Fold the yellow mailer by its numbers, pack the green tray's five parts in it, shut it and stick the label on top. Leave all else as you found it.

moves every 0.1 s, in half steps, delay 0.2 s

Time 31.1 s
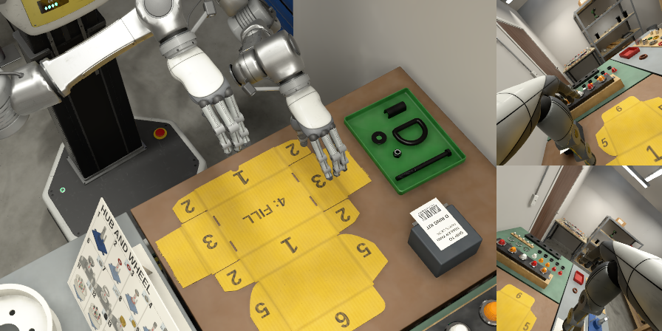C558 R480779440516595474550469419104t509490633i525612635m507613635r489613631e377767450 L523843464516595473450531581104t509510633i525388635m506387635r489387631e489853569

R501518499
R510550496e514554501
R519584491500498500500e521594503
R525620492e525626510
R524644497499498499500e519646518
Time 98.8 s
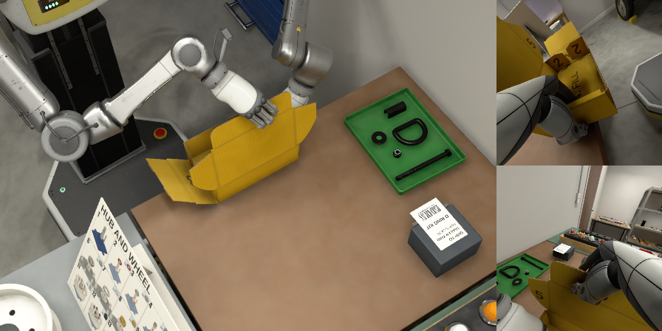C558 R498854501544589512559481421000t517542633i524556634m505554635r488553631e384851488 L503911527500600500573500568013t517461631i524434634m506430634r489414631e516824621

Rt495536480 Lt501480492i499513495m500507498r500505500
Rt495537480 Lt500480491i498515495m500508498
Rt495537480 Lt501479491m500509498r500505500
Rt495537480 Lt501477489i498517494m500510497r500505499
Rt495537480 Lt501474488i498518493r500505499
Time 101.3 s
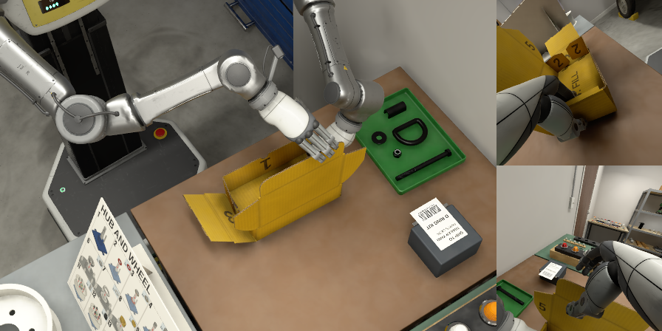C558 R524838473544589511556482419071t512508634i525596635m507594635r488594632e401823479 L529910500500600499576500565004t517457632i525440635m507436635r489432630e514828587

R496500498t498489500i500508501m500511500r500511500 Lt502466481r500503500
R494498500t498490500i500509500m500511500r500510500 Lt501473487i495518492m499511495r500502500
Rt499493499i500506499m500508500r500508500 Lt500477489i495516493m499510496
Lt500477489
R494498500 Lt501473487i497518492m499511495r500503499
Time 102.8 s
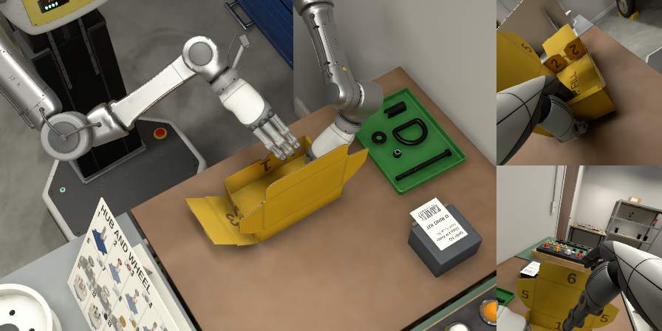C558 R500838477548588492540471413104t509490633i525612635m507612636r489613632e388837476 L529911500500600499576500565008t517460632i526438635m506434636r489431631e514829586

R427538495501502504500 L503448492t499508501i500490500m500493500r500493500
R428544491502500506500e437534486 L507412486500498500500t498514502i499487500m500490500r500490500
R428548488504498504500e433530484 L508402488500496500500t497514502i499488500m500490500r500489500
R428548488504498504500e430530487 L510418496500490500500t498512501i499490500m500491500r500489500
R430548487504498504500e431528491 L516446512500478500500r500494500
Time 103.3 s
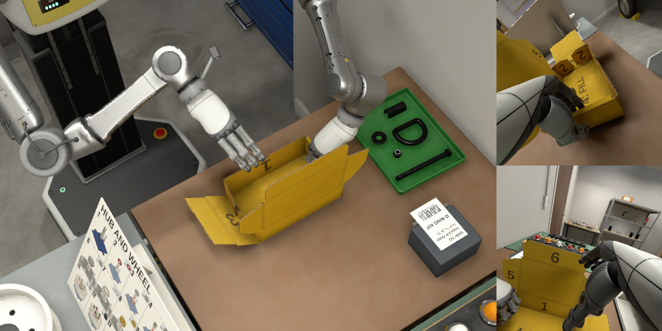C558 R482848475545589491539472413104t509490633i525612635m507612636r489613632e373846473 L531898498500600500575500566033t515473634i526425635m506424636r489420631e517822588

R431546489502500506500e431526494 L517476525500472500500r500498500
R430546490501502504500e431526497 L510506523500480500500r500501500
R427544490500506503500e432526501 L502524511500490500500r500502500
R426546488499510501500e432528507 L499524501r500503500
R427544487494512500500e436526512 L497516500500500500500r500503500
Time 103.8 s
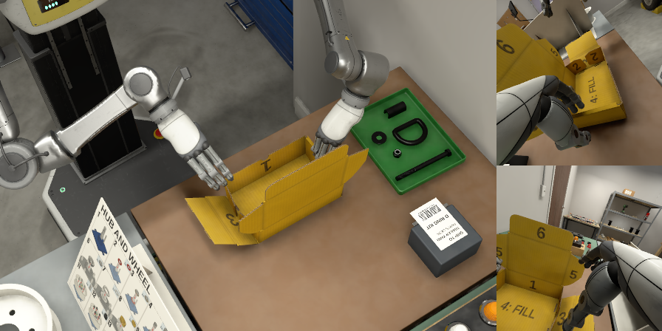C558 R464860472542590492539474412104t509490633i525612635m507612636r489613632e354854472 L534894501500600500564500577045t514480634i525419635m506419635r489415631e519820596

R427544490493514501500e437526516 L499518501
R428542491492516499500e439526519 L500520503
R430542493492518499500e441524520 Lm500496503
R437538492494516500500e448518519
R463522495497510500500 Lm499495504
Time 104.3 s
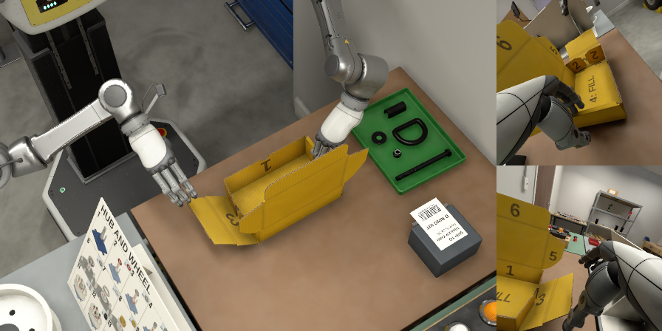C558 R445871468541589481527468409104t509490633i525612635m507612636r489613632e337861476 L534895501500600498564501577043t514480634i525419635m507421633r489418631e519821595

R487508498 Lm499494504
Lm499494505
Lm499493505
hold
Lm499492505
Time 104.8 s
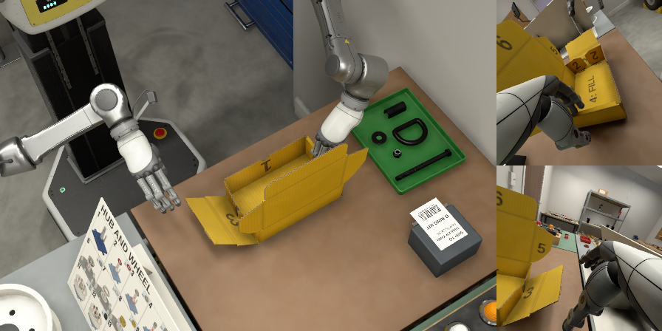C558 R441874467541589478523467408104t509490633i525612635m507612636r489613632e333862477 L534894501500600498564502577044t514480634i525419635m507421634r489418631e519821595

R503500500
Lm499491505
R503500500
Lm499490505
Lm499490505
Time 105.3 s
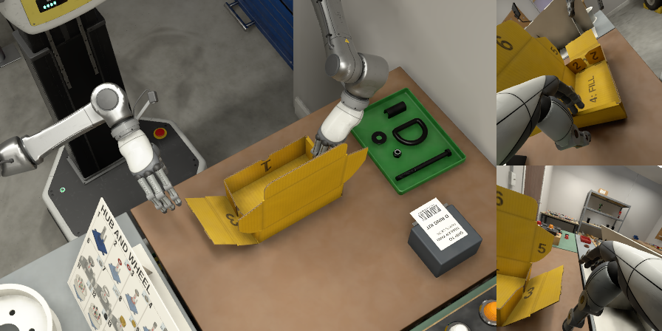C558 R441874467540589478523467408104t509490633i525612635m507612636r489613632e333862477 L534894501500600498564502577044t514480634i525419635m507421634r489418631e519821595

Lm499489505
hold
Lm499488505
R500502500 L497514503t500501500i500499500m499486504r500499500
R501512499 L490488498504494499500t500502500i500498500m499484504r500498500
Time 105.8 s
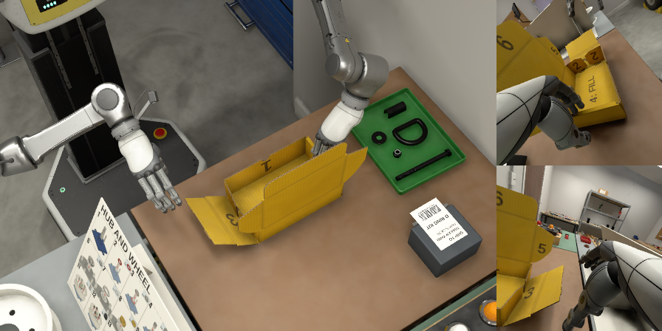C558 R441874467540589478523467408104t509490633i525612635m507612636r489613632e334862477 L534894501500600498564502577044t514480634i525419635m507421635r489418631e519821596

R501524499 L478462490504488499500
R497528500 L453458474504478499500m500496500e509476510
R494526502 L431472465501468499500t500501500m501508497
R493528501 L419486460500462500500m501510497
R497530500e496500501 L420494458500462500500
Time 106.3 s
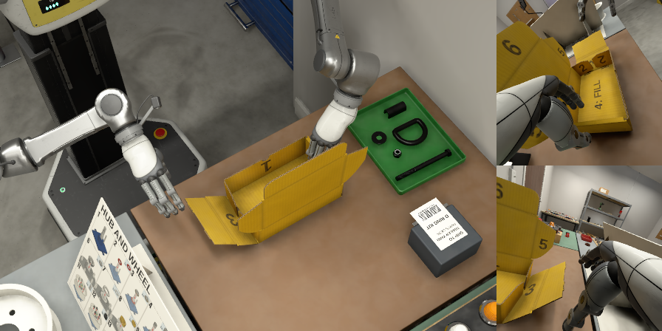C558 R442880467540589478523467408104t509490633i525612635m507612636r489613632e332863479 L526889496500600500552500586052t513482634i525417635m506409638r489416631e520817599

R499530499 L434512465500468500500m500503499
R501530499 L452534473499476501500
R500530500499498499500 L472562487
R499530501 L489580496499496499500
R497530500 L496590501
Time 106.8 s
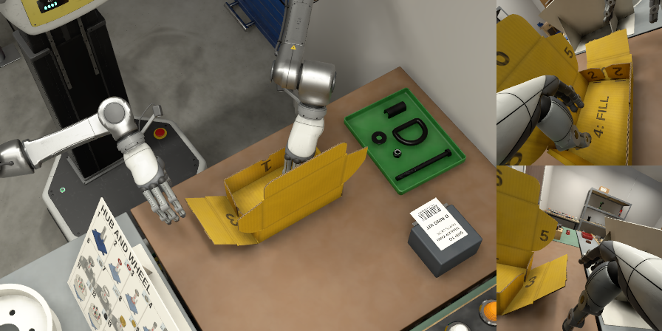C558 R442888467541589478524467409104t509490633i525612635m507612636r489613632e330864481 L513894488500600500529500596049t513482634i525417635m507416635r489416631e517825597

R497530500500500500500 L496584501
R497530500e500502500 L499564501
R497528500 L499542501
R499516499 L497518500
R500506500 L498516504i499498500
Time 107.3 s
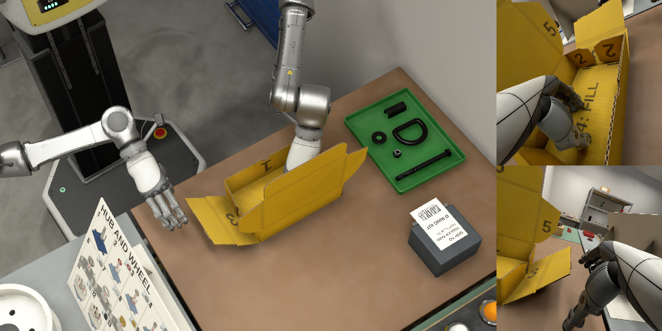C558 R442896466541589478524466409104t509490633i525612635m507612636r489613632e329865482 L512912488500600500529500596049t513483634i525418635m507417635r489416631e512834594

Li499497500
Lm500498500
R503500497
R524502484504494496500 Lt500498500i500497501m500498501
R548504473509490489500 Lm500498501
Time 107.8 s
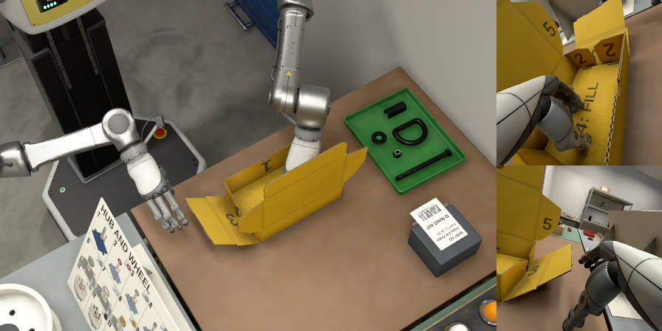C558 R442897466541589478524467409104t509490633i525612635m507612636r489613632e329866482 L512912488501600500529500596050t513483634i525417635m507417635r489416631e512834593

R560504487513492481500e526494493
R563502514509496476500e532508512
R561496536499500477500e543518531 Li500497501
R561492542486506481500e554522540 Lt500497501
R563490541480510483500e565520544 Lm500497501
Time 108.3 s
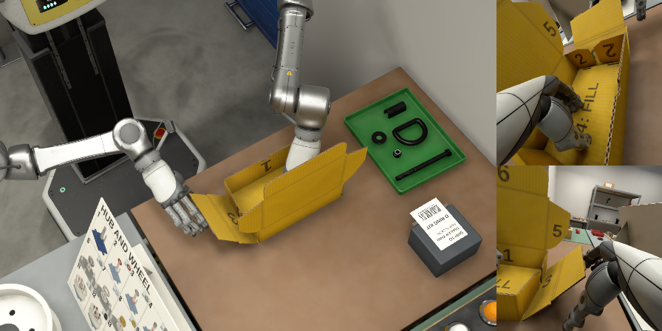C558 R457897467554583486524468408104t509490633i525613635m507612636r489613632e337866484 L512912488501600500529500596050t513483634i525417635m507417635r489416631e512834594

R563490538478510484500e571516544
R562490534478512487500e572510543 Li500497501
R558490529479512489500e573504537
R550492520486496496500
R539494511494480508500 Lt500497499i500496500m500499500
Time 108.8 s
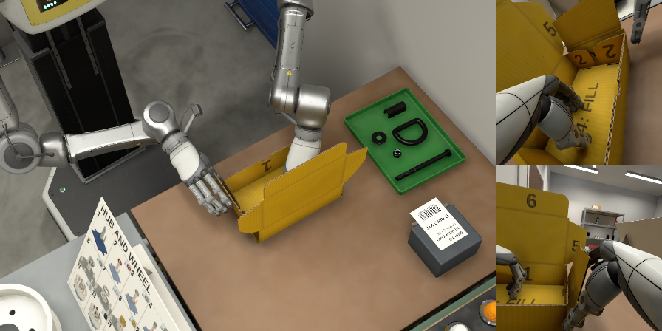C558 R472894476562571466510450414104t509490633i524613635m507612636r489613632e354870495 L512912488501600500529500596050t513482635i525417636m506416636r489416631e512834593

R531500502500472518500
R530502500504472526500i501499500
R528504502507476532500i502499500
R528506502508480533500t500502501 Lm500500501
R524508500511484536500i502498501e538468474 Li501496500
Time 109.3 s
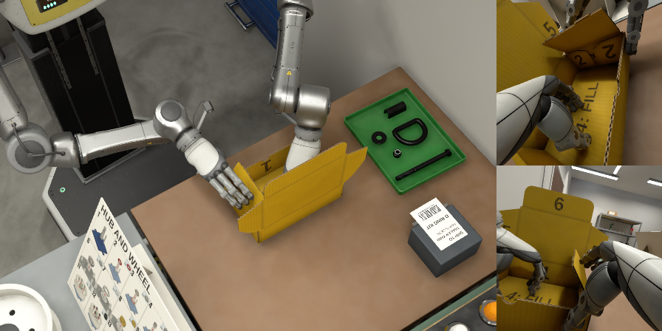C558 R481895478555580476534452419104t509488632i524612634m507612636r489613632e359865489 L512912488501600499529500596050t513483634i525417635m506415635r489416631e512834594

R520510498513488536500i502496501e543466476
R517510495518492535500t500504501i502494502 Lm500501500
R513512494521492532500i501494502
R504506496517484528500i500500501 Lt501496500
R496500498511474525500i499504499 Lt500497500
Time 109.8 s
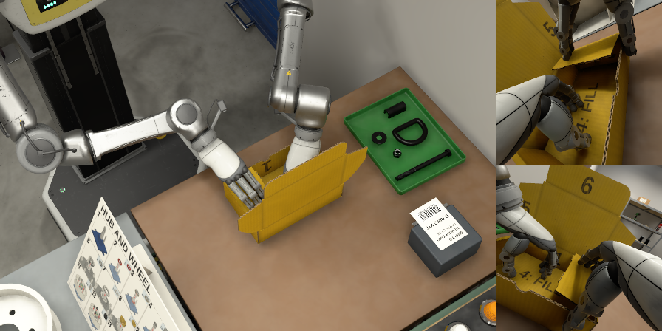C558 R485898479531595491553475419104t509489632i526607636m506613635r489613632e369858485 L512912488501600499529500596051t513483634i525415635m507415635r489416631e512834594

R489496499507468523500t500503501i499505498r500499500 Lt500494500i499503500m500502500
R487494501506468522500i499504499m500498500 Lt501490499i499505500m500503500
R489494502506466522500e504458454 Lt501488499i499506500
R490494504504466523500t500499500 Lt501488499m500503500
R489494502504466523500m500497500 Lt500492499
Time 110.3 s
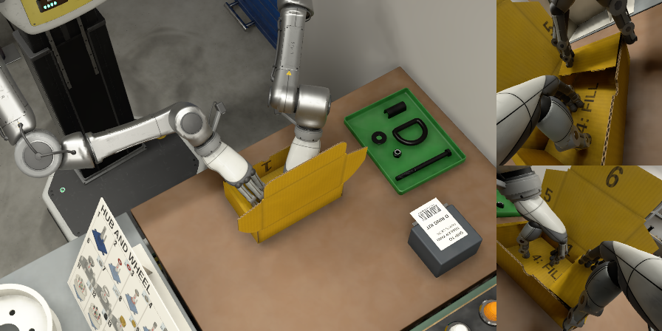C558 R483897479513599501575491435104t509492634i525613635m506614635r489613631e370850475 L512912487501600500529500596048t513481634i525416635m507417635r489416631e512834593

R488492505506466522500m500497501 Lt500495500i500504500
R487492503504466520500t500499500m500497501 Lt500496500m500499500
R489494502504466520500 Lt500498500i500503500
R490498498503466516500 Lt500499500
R491500492502466509500 Li500502500m500499500
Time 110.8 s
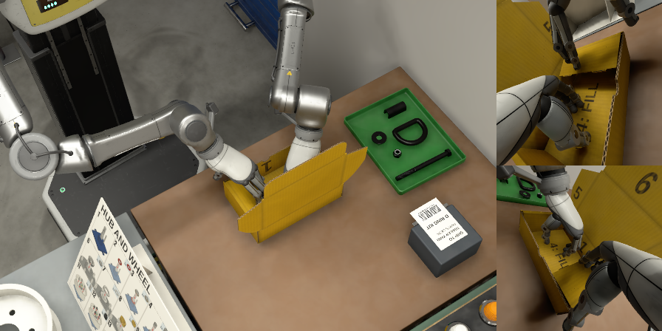C558 R479896480493600504592508461104t509490633i525613635m506613635r489613631e373839467 L512912487501600500529500596047t514480634i525416635m507418635r489416631e512834593

R491504487500464500500 L498516507500500500500t500499500
R491508484500462494500e484476476
R493512480501462492500 Lt500500501i499501500
R493512480501462492500 L498516504
R493512480501462492500
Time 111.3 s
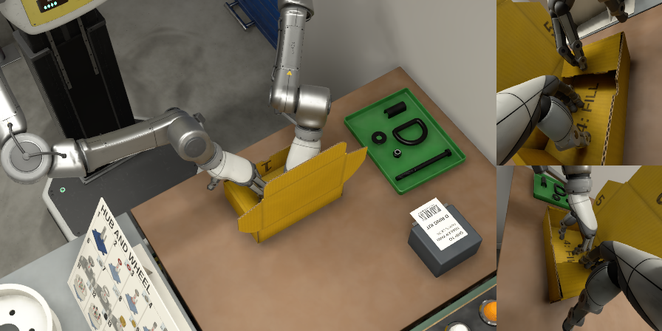C558 R477897477492600501599508493104t509490633i525613635m506611636r489613631e370833461 L512912487500600499529501596048t514480634i525416635m507417635r489416631e512834594

R493512480501464492500t500501500i500498500m500498500r500498500 Lt500501500i500501500
R493512480501464492500t501505501i500495501m500495500r500495500
R493512483500466494500t501508501i500492500r500492500
R495514488500478497500t501509501i500495499m500495500r500495500
R498514491501490499500m500495500r500495500
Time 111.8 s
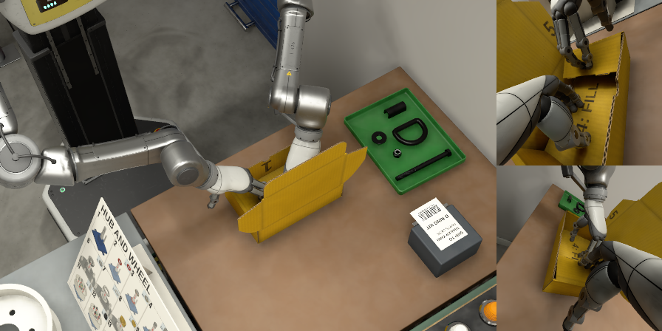C558 R476900472500600499597501525098t509494634i525606637m506610635r489608631e368827456 L512912487500600500529500596048t513481634i525417635m507417635r489416631e512834593

R498516494500496500500i500499500m500494501r500496500
R499516496t500498498i500498500m500494500
R497516497500498503500t499497499i500499500m500499500r499500500
R497516497500496503500t500504501i500496500m500499500r500499500
R499516496t500506501
